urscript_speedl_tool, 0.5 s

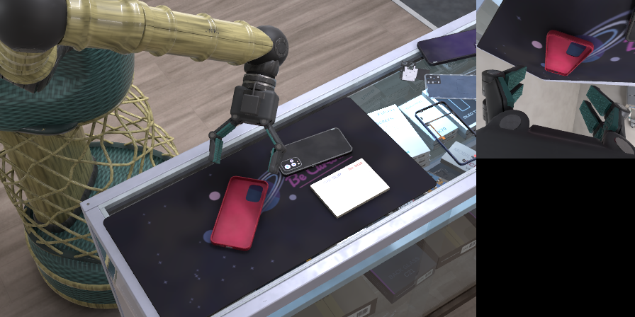R -52 1107 901, -22 57 -79, 96 0 -27, 103. Camera 2146, -4 77 64, 100 6 0

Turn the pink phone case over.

speedl(in_tool([0.053, 0.002, 0.032, -0.04, 0.00, -0.03]), a=5)
rq_move(32)
